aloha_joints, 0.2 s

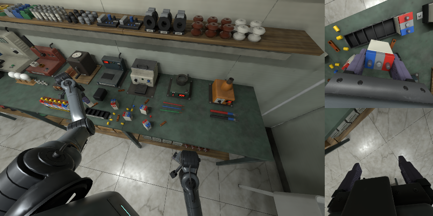R joints 0 6 -44 114 12 -110 32, 321 -25 1016, 0 0 -100, 0 -100 0, 94. L joints 14 37 60 63 20 -103 -90, 237 803 1060, 0 0 -100, 7 100 0, 60. Torso joints 626. Base. Camera 213 40 1743, 40 31 -86, 60 -80 0
[0.242, 0.637, 1.049, 1.108, 0.354, -1.795, -1.569, 0.64, 0.002, 0.102, -0.765, 1.990, 0.216, -1.928, 0.564, 1.00, 0.626, 0.000, 0.000, 0.000]

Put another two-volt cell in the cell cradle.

[0.231, 0.657, 1.131, 1.117, 0.178, -1.812, -1.796, 0.53, 0.003, 0.101, -0.766, 1.989, 0.216, -1.928, 0.566, 1.00, 0.626, 0.000, 0.000, 0.000]
